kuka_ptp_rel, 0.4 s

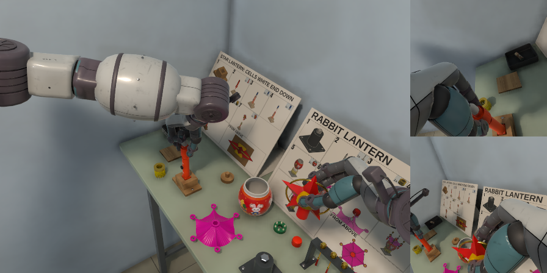R joints 37 61 -26 110 82 -47 39, 661 -254 273, -2 71 -71, 100 3 0, 28, tips 22 31 153, 29 80 154, 6 80 154. L joints 92 23 -97 80 58 -106 138, 767 124 154, -1 0 -100, -17 -99 0, 9, tips 22 -38 153, 23 -79 154, 9 -55 79. Torso joints 546. Base. Camera 156 -290 770, 69 39 -61, 49 -87 0

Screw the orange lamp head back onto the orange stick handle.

R: PTP_REL {A1 0.07, A2 -0.04, A3 -0.02, A4 -0.06, A5 0.00, A6 -0.04, A7 -0.02}
R: GRIP(12.7)
L: PTP_REL {A1 -0.49, A2 -0.18, A3 -0.03, A4 -0.45, A5 -0.39, A6 0.37, A7 -0.02}
L: GRIP(0.0)
L: SET_thumb({thumb_x 0.5, thumb_y -5.2, thumb_z -2.2})
L: SET_index({index_x 1.1, index_y 4.9, index_z -2.4})
